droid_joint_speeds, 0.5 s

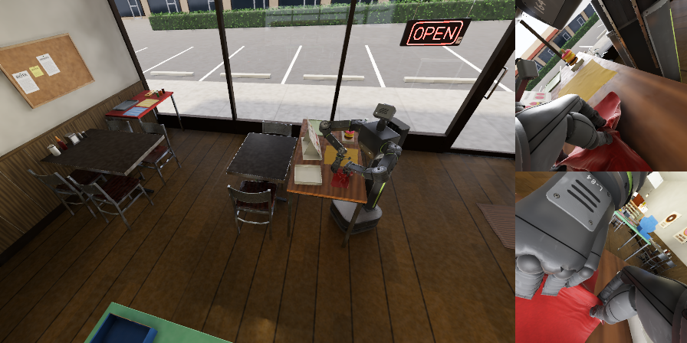R joints 88 29 -117 132 30 -62 86, 372 -1 52, 0 0 -100, 80 60 0, 0, tips 12 28 105, 14 41 105, 2 41 106, -11 38 103, -23 40 92. L joints 93 41 -121 127 108 -40 -58, 291 60 53, 0 0 -100, 57 82 0, 0, tips 13 -31 106, 20 -42 106, 3 -43 106, -11 -39 102, -23 -40 92. Torso joints 697. Base. Camera 1340 1243 1401, -15 -73 -67, -97 25 -6

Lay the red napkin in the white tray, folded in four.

[0.05, 0.00, -0.01, 0.02, 0.03, 0.01, 0.02, 1.00, 0.000, 0.000, 0.000, 0.000, 0.000, 0.000, 0.000, 0.000, 0.000, 0.000, 0.000, 0.000, 0.000, 0.000, 0.000, 0.05, 0.00, -0.02, 0.01, 0.04, 0.01, -0.01, 1.00, 0.001, -0.003, -0.002, -0.002, 0.003, -0.001, 0.000, 0.000, 0.000, 0.000, 0.000, 0.000, 0.000, 0.000, 0.000, -0.002, 0.000, 0.000, 0.000]
